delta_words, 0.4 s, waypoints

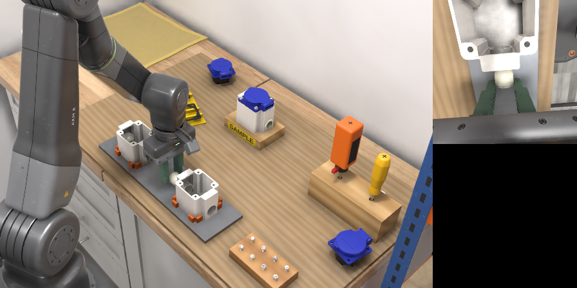R -92 940 942, 0 100 0, -75 0 -67, 27. Base. Camera 991, 1 67 74, 100 -1 0

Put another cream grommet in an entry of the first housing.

R right 8 down 1 near 8 ccw 1 close 27 B500500500
